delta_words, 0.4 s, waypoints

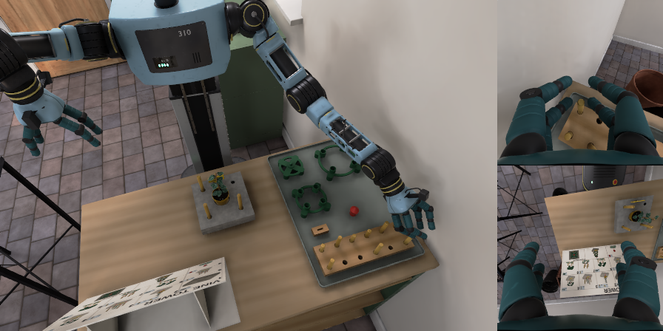R -441 505 453, 0 100 0, 99 0 16, 112, tips 19 -66 131, 19 66 131, -19 66 131, -19 -66 131. L 428 824 357, 54 57 -62, -75 0 -66, 22, tips 18 19 131, 19 -19 131, -19 -19 131, -19 20 131. Base. Camera 951, -5 81 59, 100 6 0

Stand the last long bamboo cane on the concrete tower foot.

R right 0t500500500i500500500m500500500r500500500 L left 1 down 6 tipaway 0 close 2t500497500i500502500m500502500r500497500 B501501500
